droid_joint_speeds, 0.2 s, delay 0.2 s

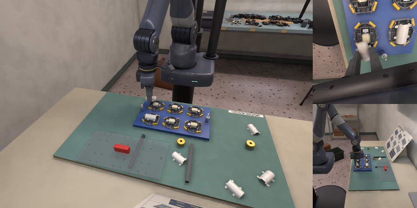R joints 12 30 107 0 43 66, 418 -79 68, 0 0 -100, 98 21 0, 22. Torso joints 473. Base. Camera 938 106 476, -74 -22 -63, -27 96 -3

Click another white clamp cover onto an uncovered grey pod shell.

[-0.04, 0.04, 0.00, -0.01, -0.01, 0.13, 1.00, 0.000, 0.000, 0.000, 0.00]
